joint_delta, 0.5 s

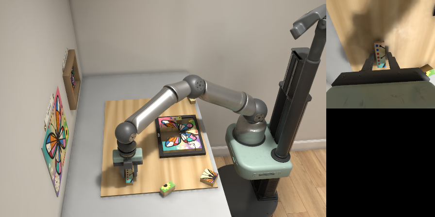R joints -6 54 46 56 -36 81 132, 640 288 32, 0 0 -100, -100 -1 0, 40. Torso joints 308. Base. Camera 597 1153 1066, -8 -77 -63, -100 10 1

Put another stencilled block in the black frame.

R501500499503500497501480 B500500500
